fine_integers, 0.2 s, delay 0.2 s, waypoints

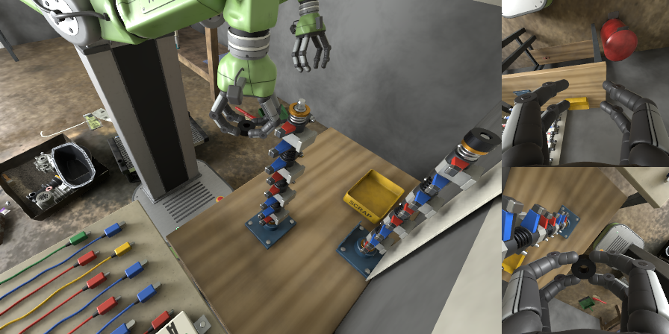R 453 -9 994, 1 0 -100, -80 -60 -1, 14, tips 19 -16 129, 18 13 131, -18 11 131, -18 -15 132. L 294 438 939, 44 -10 -89, 21 98 0, 50, tips 19 33 147, 18 -33 147, -18 -33 147, -18 33 147. Base. Camera 708 -250 1285, -46 48 -75, 68 74 5
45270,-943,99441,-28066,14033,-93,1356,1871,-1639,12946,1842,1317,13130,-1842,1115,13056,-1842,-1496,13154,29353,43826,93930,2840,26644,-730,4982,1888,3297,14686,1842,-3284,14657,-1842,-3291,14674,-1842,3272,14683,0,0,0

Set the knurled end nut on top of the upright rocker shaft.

48898,2449,109313,-29811,9925,-44,0,1853,-1239,12673,1842,217,12532,-1842,230,12555,-1842,-186,12455,29298,43796,93965,2841,26633,-728,4884,1888,3313,14690,1842,-3258,14665,-1842,-3315,14695,-1842,3293,14688,60,45,-2
